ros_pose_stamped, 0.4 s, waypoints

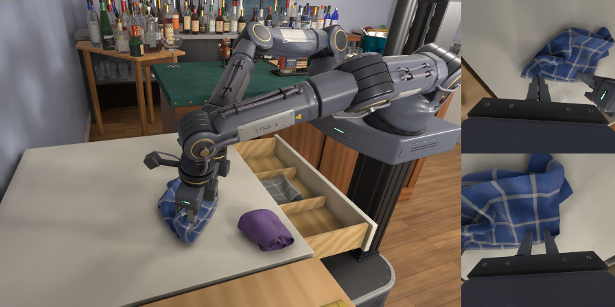R 599 57 796, 4 -4 -100, -67 -75 0, 23. L 688 184 851, 0 -21 -98, -57 -80 17, 2. Base. Camera 837 680 1301, -37 -79 -49, -91 41 4
right_pose: {position: {x: 0.5986, y: 0.0573, z: 0.7955}, orientation: {x: 0.934, y: -0.356, z: 0.024, w: 0.010}}
right_gripper: {position: 0.0233}
left_pose: {position: {x: 0.6879, y: 0.1837, z: 0.8509}, orientation: {x: 0.948, y: -0.299, z: 0.034, w: 0.100}}
left_gripper: {position: 0.0017}
base: {forward: 0.0000, left: 0.0000, turn_left: 0.000}

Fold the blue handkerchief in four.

right_pose: {position: {x: 0.5882, y: 0.0538, z: 0.7956}, orientation: {x: 0.934, y: -0.356, z: 0.024, w: 0.011}}
right_gripper: {position: 0.0353}
left_gripper: {position: 0.0000}
base: {forward: -0.0002, left: 0.0000, turn_left: 0.000}
